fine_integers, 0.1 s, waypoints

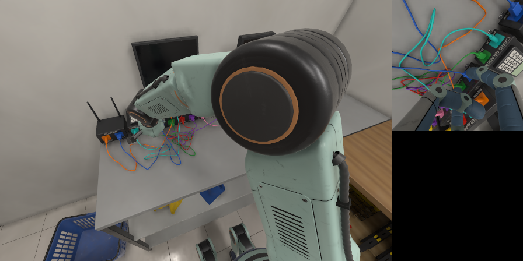R 536 195 117, 46 0 -89, 89 0 46, 36, tips 0 28 102, 22 12 147, -22 12 147. Base. Head -21 47. Camera 57 182 603, 64 -24 -73, -35 -94 0
53560,19528,11717,19597,19494,4734,3618,0,2849,10211,2167,1238,14658,-2180,1190,14672,0,0,0,-3603,8199

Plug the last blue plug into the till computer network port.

46304,20124,14717,20227,20181,3611,3582,0,2839,10201,2177,1257,14658,-2174,1177,14677,1,51,0,-3489,8199
